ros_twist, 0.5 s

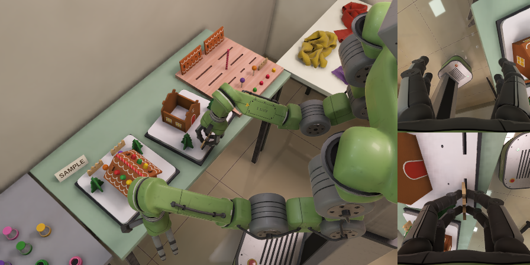R 469 -66 50, 22 4 -97, -96 16 -21, 1, tips 18 -8 146, 18 9 146, -18 9 146, -18 -8 146. L 460 337 136, 0 0 -100, 74 -67 0, 126, tips 18 74 147, 18 -74 147, -18 -74 147, -18 74 147. Base. Camera 236 586 1100, 21 -52 -83, -92 -38 0

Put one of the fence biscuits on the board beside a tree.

right_twist: {linear: {x: 0.002, y: 0.001, z: -0.012}, angular: {x: 0.03, y: 0.07, z: 0.00}}
right_gripper: {position: 0.000}
right_thumb: {thumb_x: 0.000, thumb_y: 0.000, thumb_z: 0.000}
right_index: {index_x: 0.000, index_y: 0.000, index_z: 0.000}
right_middle: {middle_x: 0.000, middle_y: 0.000, middle_z: 0.000}
right_ring: {ring_x: 0.000, ring_y: 0.000, ring_z: 0.000}
left_twist: {linear: {x: 0.000, y: 0.000, z: 0.000}, angular: {x: 0.00, y: 0.00, z: 0.00}}
left_gripper: {position: 0.126}
left_thumb: {thumb_x: 0.000, thumb_y: 0.000, thumb_z: 0.000}
left_index: {index_x: 0.000, index_y: 0.000, index_z: 0.000}
left_middle: {middle_x: 0.000, middle_y: 0.000, middle_z: 0.000}
left_ring: {ring_x: 0.000, ring_y: 0.000, ring_z: 0.000}
cmd_vel: {linear: {x: 0.000, y: 0.000}, angular: {z: 0.000}}
